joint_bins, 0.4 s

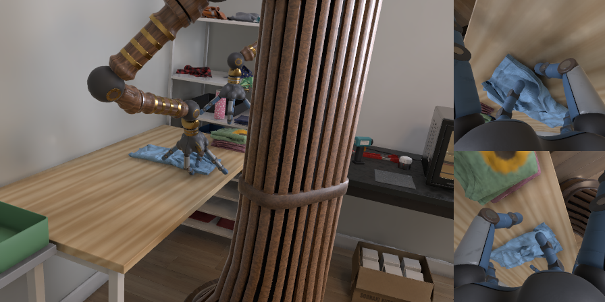R joints 41 86 -127 110 72 -57 -67, 567 -192 963, 0 0 -100, -78 62 0, 43, tips 0 -31 179, 144 0 159, 0 32 179, -146 0 157. L joints 72 48 -141 115 22 -59 21, 397 88 808, 18 -25 -95, -57 76 -31, 36, tips 0 28 178, 143 0 160, 0 -27 179, -146 0 157. Torso joints 557. Base. Camera -981 888 1427, 78 -54 -32, -54 -83 9

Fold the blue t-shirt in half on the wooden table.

128 128 128 128 128 128 128 57 128 128 128 128 128 128 128 128 128 128 128 128 124 125 132 125 129 126 127 47 128 128 128 128 128 128 128 128 128 128 128 128 128 128 128 128
